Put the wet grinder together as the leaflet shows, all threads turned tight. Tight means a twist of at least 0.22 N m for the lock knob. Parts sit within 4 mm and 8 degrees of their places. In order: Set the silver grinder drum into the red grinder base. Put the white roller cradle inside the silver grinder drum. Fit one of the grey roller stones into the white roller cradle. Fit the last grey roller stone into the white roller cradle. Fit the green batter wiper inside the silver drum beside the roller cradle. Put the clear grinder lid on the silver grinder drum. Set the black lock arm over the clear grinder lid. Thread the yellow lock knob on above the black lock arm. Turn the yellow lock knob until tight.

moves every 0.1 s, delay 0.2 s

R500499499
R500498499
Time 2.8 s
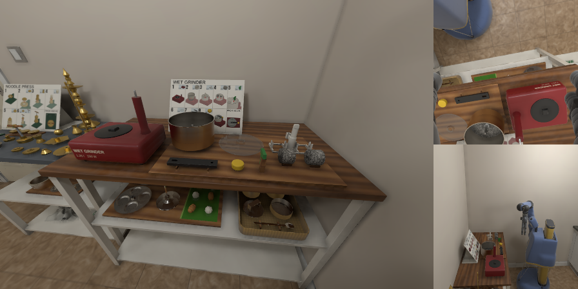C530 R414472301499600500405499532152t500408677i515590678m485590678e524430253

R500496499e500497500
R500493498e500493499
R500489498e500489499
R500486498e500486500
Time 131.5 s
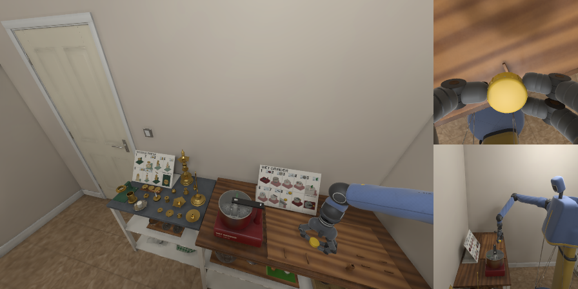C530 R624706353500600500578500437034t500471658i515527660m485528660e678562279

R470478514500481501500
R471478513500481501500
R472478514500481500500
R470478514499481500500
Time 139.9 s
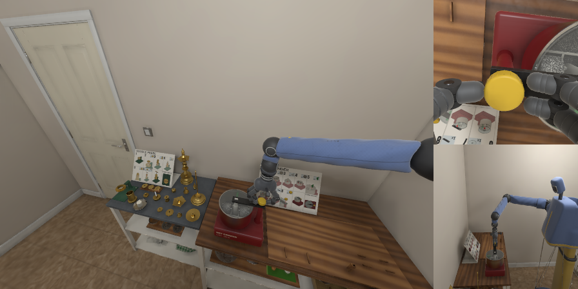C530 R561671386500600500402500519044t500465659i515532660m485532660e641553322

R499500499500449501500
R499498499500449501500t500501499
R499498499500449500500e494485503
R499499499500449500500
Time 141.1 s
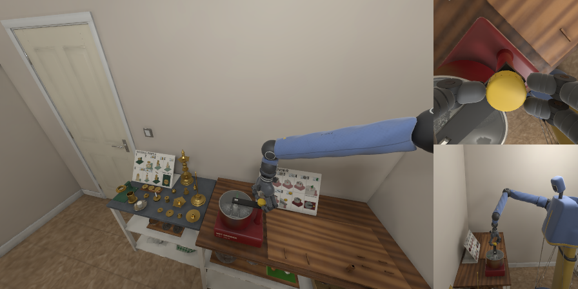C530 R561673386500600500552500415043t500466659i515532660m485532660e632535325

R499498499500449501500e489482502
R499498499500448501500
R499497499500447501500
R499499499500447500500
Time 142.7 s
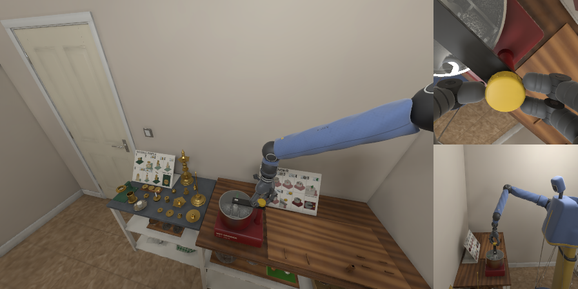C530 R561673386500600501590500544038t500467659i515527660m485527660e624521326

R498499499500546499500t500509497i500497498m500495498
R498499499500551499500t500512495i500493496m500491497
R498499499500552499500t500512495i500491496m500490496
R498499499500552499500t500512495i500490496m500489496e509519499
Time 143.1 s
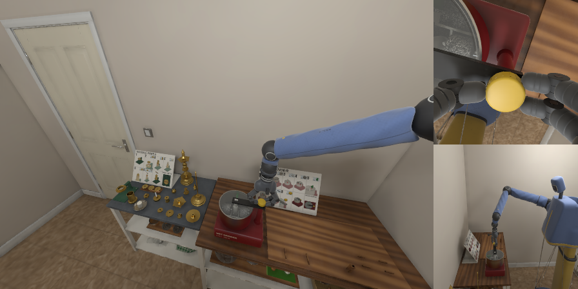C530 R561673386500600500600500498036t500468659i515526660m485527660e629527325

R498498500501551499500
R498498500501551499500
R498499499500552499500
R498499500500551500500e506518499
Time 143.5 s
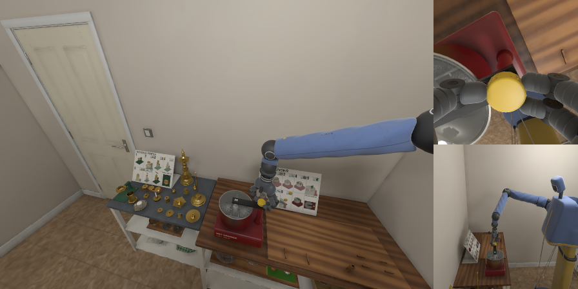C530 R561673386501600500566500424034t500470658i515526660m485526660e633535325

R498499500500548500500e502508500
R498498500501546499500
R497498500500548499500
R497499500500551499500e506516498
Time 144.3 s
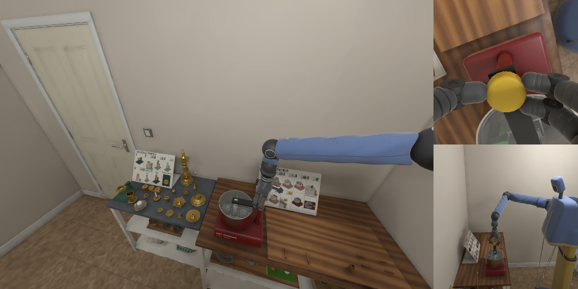C530 R561673386500600499433499426034t500470658i515526660m485526660e638546323

R497499501500552499500
R497499501501552499500
R498498501501552499500
R498499501500552499500e502514499
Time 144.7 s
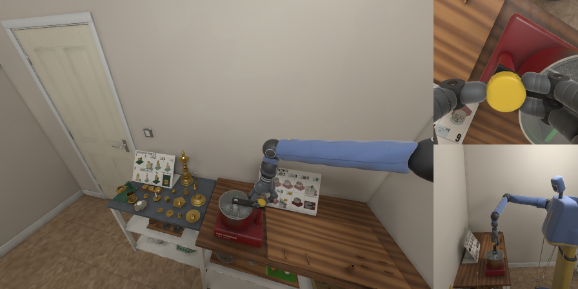C530 R561674386499600499400499491034t500469658i515526660m485526660e640554322

R498499501500551499500
R498498501500550499500
R498498501500549499500e500512500
R498499500500549499500
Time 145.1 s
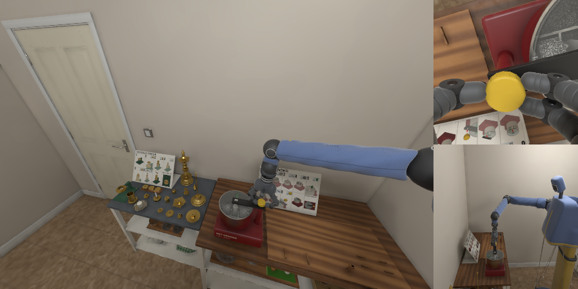C530 R561674386499600500421499561034t500469658i515525660m485525660e642560321

R498499500500549499500
R498498500500550500500e501513499
R498498500500545500500
R498498500500528500500
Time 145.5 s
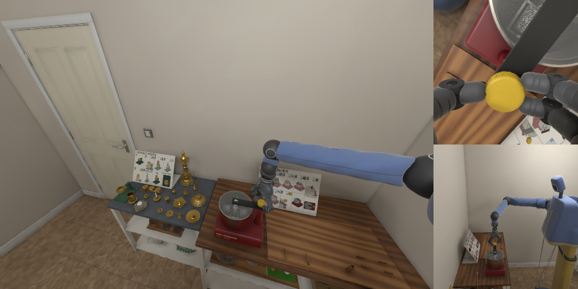C530 R561675386500600501471499596034t500469658i515525660m485525660e642566320

hold
hold
Rm500491497
R498498500499498500500t500506498i500495498m500496499e498494502
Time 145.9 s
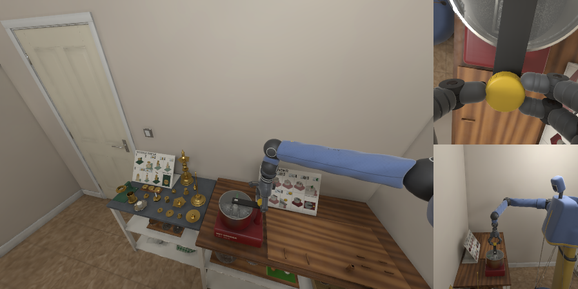C530 R561674386499600501514499599034t500469658i515525660m485525660e643568320

R498499500499497500500t500499500i500500501m500499500e498487502
R498499500500493500500t500498500i500502500m500501500e497484504
R498499499500487500500t500498500i500503500m500503500e499495501
R498499499500472500500t500497500i500504500m500504500
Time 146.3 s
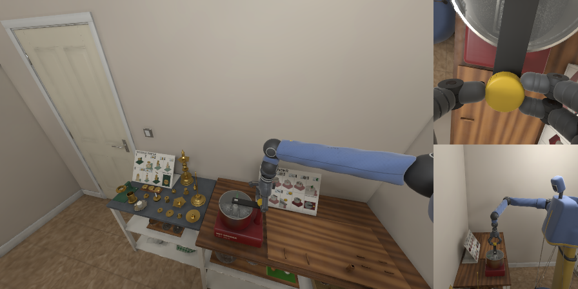C530 R561673387499600500511500599036t500467659i515525660m485526660e642565320

R499499499500458500500t500497500i500504500m500504500
R499499499500450500500
R499498499500449500500t500500499i500503500m500503500e498488502
R499498499500449500500t500502500
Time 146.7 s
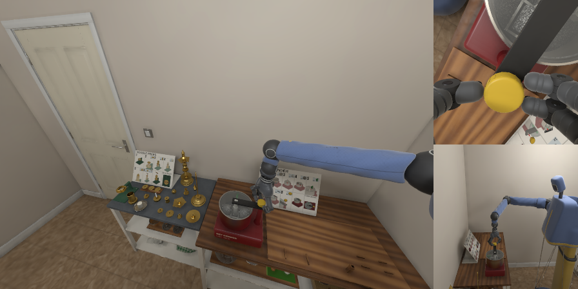C530 R561674386499600500466499594044t500464659i515530660m485530660e642563321

R499498499500449501500e498487501
R499498499499449501500t500502500
R498499499500449500500
R498499499500449500500e494485504
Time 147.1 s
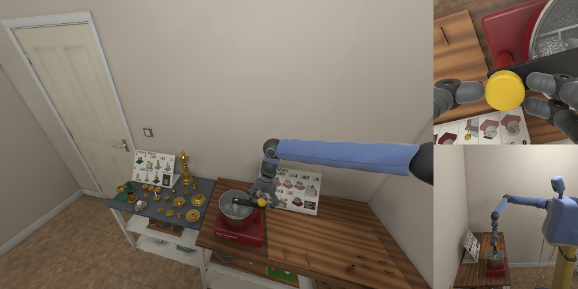C530 R561673386499600500416499554045t500465659i515532660m485532660e641556321

R498499499500449500500
R499498500500449500500
R499500499500449501500e495487502
R499498499500449501500
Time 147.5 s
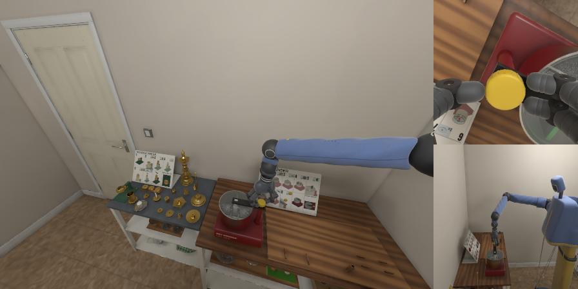C530 R561674386500600500401500484044t500466658i515532660m485532660e639550323

R499498499500449500500
R499498499500449500500
R498498500500449500500e491484504
R499499499500449501500
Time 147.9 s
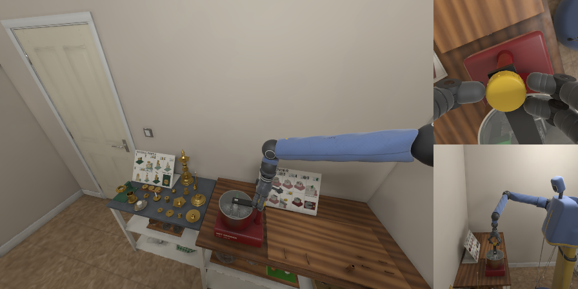C530 R561673386500600500446500416044t500466658i515532660m485532660e637543324

R499498500500449501500
R499499499500449500500e490483503
R499498499500449500500
R499498499500449500500
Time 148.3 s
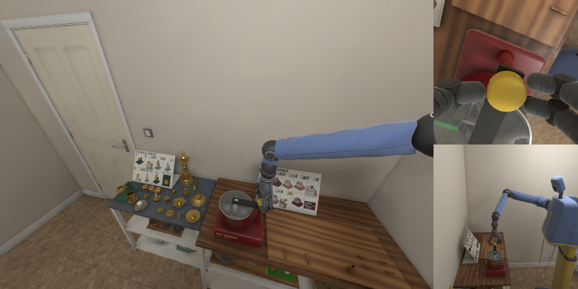C530 R561674386500600500516500401044t500466658i515532660m485532660e634537324

R499498499500449501500e489484503
R498499499500448501500
R499498500500448501500
R499499499500447500500
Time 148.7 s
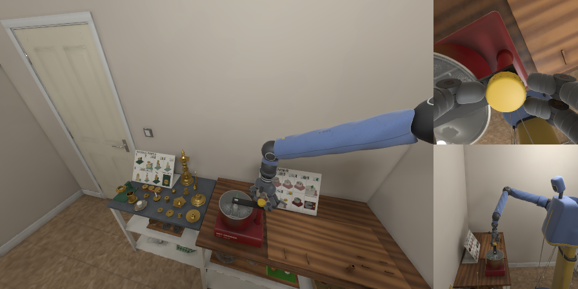C530 R561673386500600500579500438044t500466658i515532660m485532660e629528325

R499498499500447500500e483481504
R498498499500446500500
R499498500500447501500
R499499499500462501500
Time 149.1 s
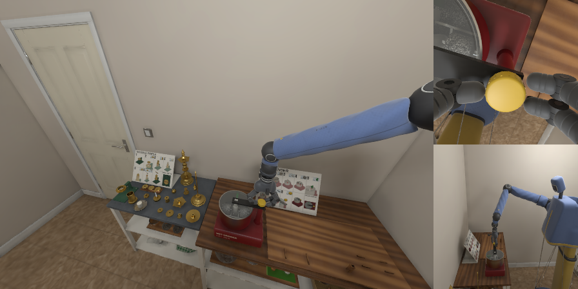C530 R561674386500600500600500501044t500466658i515532660m485532660e623520327

R500498499500483500500
hold
hold
Rt500501500
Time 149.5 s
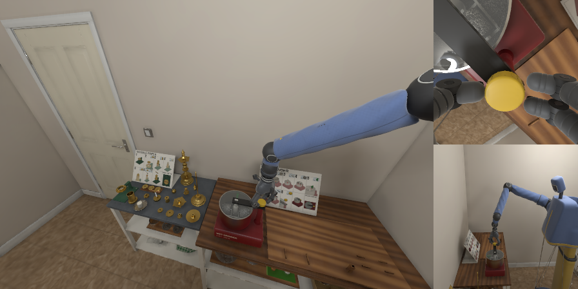C530 R561673386500600501585500552044t500466658i515532660m485532660e619515327

hold
R498499499
R498500499
hold
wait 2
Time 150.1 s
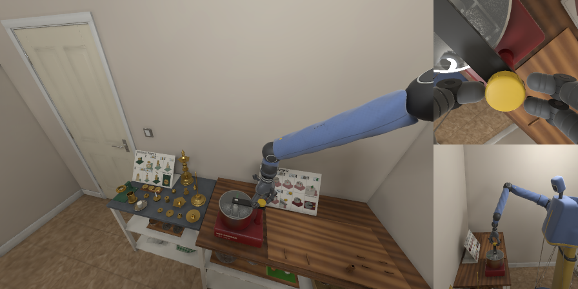C530 R561674386500600501585500552043t500466658i515532660m485532660e619515327

R498498500500501500500t500501500i500495500m500495500
R498498500500502500500e506510500
R498499499500504500500i500495500m500495500
R499500499500508500500i500495500m500495500
R499498499500516500500t500501500i500499500m500499500
R498499499500525499500t500505498i500497498m500497498
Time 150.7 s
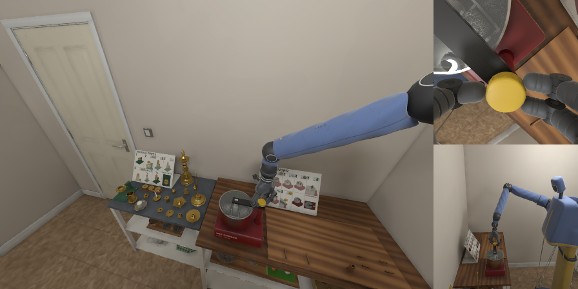C530 R561673386500600501587500549039t500467658i515528660m485528660e621517327

R498499499500537499500t500510496i500494497m500494497
R498499500500547499500t500513495i500491496m500491496
R499498500500551499500t500511496e513521499
R498498499501552499500t500512496i500490496m500490496
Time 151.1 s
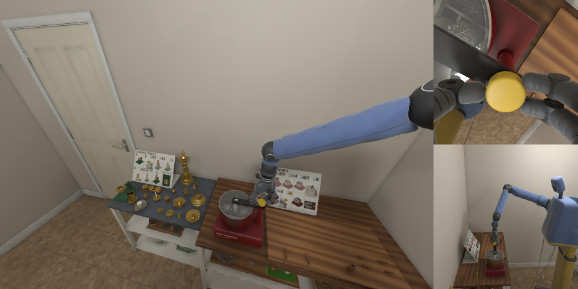C530 R561673386500600500599500516035t500469658i515527660m485527660e624521326

R498498500501552499500
R498498499500552500500e511520498
R498499499500551500500
R498499499500551499500
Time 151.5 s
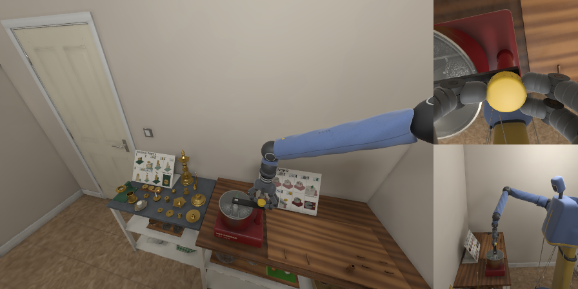C530 R561674386501600500584500445034t500470658i515526660m485527660e629529325

R498499499500552499500
R498499499500552499500e507520499
R498498499500552499500
R497499499500552499500
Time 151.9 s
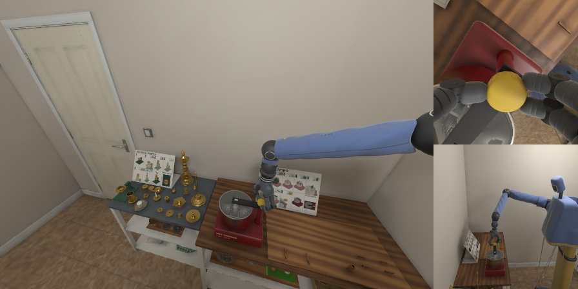C530 R561674386500600500533500406034t500470658i515526660m485527660e634537324

R497499499500552499500e507519498
R497499499500551499500
R497499500500551499500
R497498500500552499500e504517499
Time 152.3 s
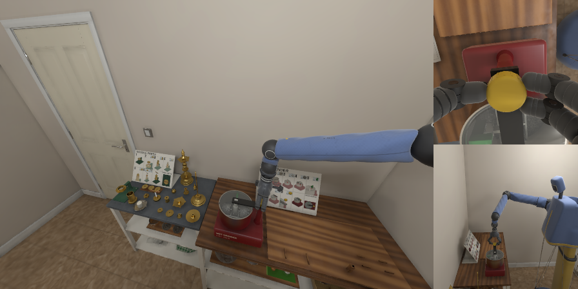C530 R561674386500600499451499413034t500470658i515526660m485527660e637544323

R497498500500552499500
R497499500500552499500
R497499500500552499500e504517498
R497499500500551499500
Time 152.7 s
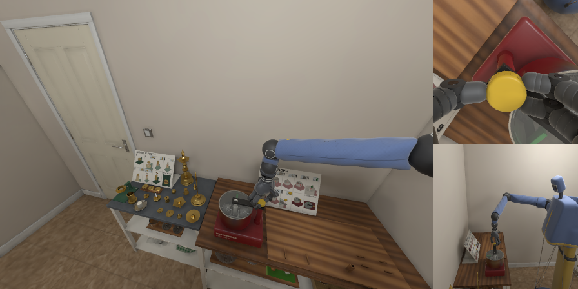C530 R561674386500600499405499469034t500470658i515526660m485526660e639552323

R497499500500551499500
R497499500500551499500
R497499500500550499500
R497498500500549499500
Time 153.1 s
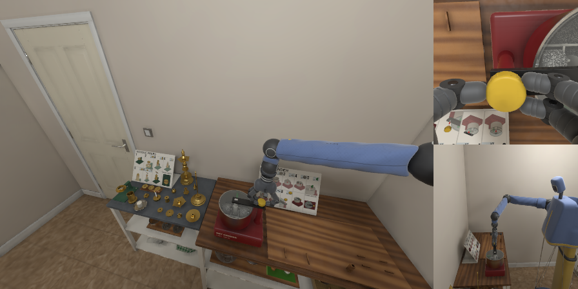C530 R561673386499600500409500542034t500469659i515526660m485526660e641557322

R497499500500549499500e500508499
R497499500500550499500
R497499500500550499500
R497499500500540500500
